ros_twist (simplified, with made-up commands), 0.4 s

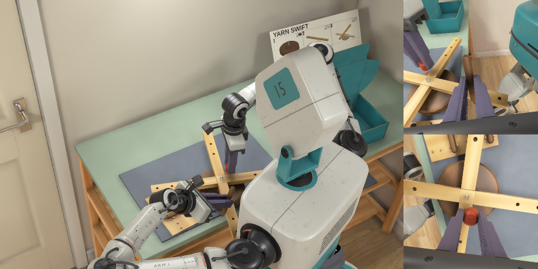R 373 -159 866, 0 0 -100, 78 -63 0, 28. L 278 -13 903, -22 -80 -56, -96 27 0, 13. Base. Camera -338 911 2284, 43 -56 -71, -77 -63 3

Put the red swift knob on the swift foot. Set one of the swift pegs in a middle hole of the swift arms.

right_twist: {linear: {x: 0.018, y: 0.064, z: -0.007}, angular: {x: 0.00, y: -0.01, z: 0.32}}
right_gripper: {position: 0.000}
left_twist: {linear: {x: -0.044, y: -0.012, z: -0.009}, angular: {x: -0.52, y: 0.14, z: 0.02}}
left_gripper: {position: 0.000}
cmd_vel: {linear: {x: 0.000, y: 0.000}, angular: {z: 0.000}}
